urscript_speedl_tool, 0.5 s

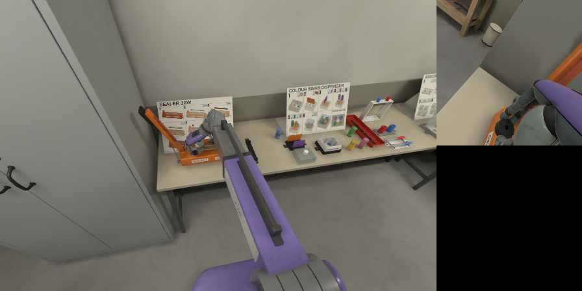R -119 734 637, 1 100 1, -100 1 -6, 21, tips 15 28 122, 24 63 123, 7 64 122, -8 28 65, -16 31 57. Base. Head -10 47. Camera 867, 0 73 68, 100 0 0

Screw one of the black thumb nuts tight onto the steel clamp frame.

speedl(in_tool([-0.090, 0.001, -0.003, 0.00, -0.01, -1.79]), a=5)
rq_move(239)
set_thumb([0.000, 0.000, 0.000])
set_index([0.000, 0.000, 0.000])
set_middle([0.000, 0.000, 0.000])
set_ring([0.000, 0.000, 0.000])
set_little([0.000, 0.000, 0.000])
set_base([0.000, 0.000, 0.000])
set_head([0.00, 0.00])
